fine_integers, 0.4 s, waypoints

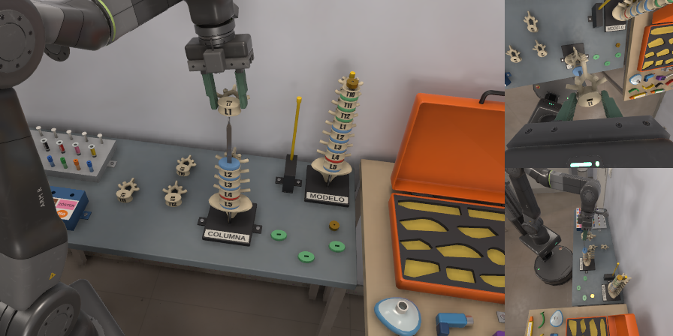R 521 72 392, 0 -26 -97, 62 -76 20, 47. Base. Camera 110 -445 903, 47 50 -72, 75 -66 3
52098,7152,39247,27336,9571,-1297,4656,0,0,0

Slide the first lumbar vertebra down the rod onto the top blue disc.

51814,6924,35912,27588,9688,-633,4105,12,-5,0
